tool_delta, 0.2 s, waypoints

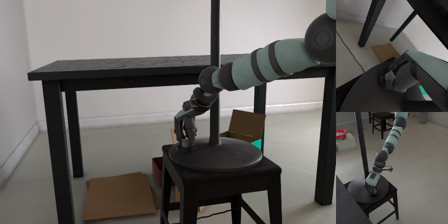R 51 313 935, 5 100 5, -59 -1 81, 19, tips 14 30 124, 22 64 126, 5 65 125, -12 58 122, -30 58 109. Base. Camera 769, -1 22 97, 100 2 0

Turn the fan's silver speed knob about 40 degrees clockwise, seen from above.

R500500501500500500485t506538481i498474490m500488495r500498500l500499500 B500500500
